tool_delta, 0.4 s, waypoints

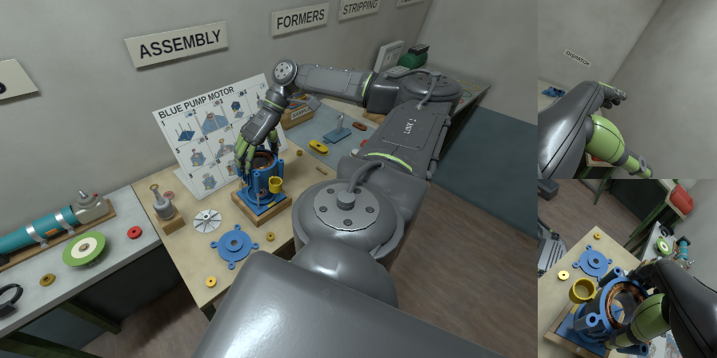R -20 422 485, 1 100 -1, -75 0 -66, 88, tips 16 -3 125, 23 99 126, 2 101 126, -14 102 122, -28 95 106. L -516 15 -210, -75 16 64, 66 29 69, 96, tips 15 12 123, 21 -106 124, 4 -106 125, -13 -107 122, -28 -104 102. Base. Head -65 45. Camera 1427, 0 71 70, 100 0 0

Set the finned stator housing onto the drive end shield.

R500500535500500500486t500564490i494468501m507476498r501489501l500501500 L500500499500500500500 B500501500
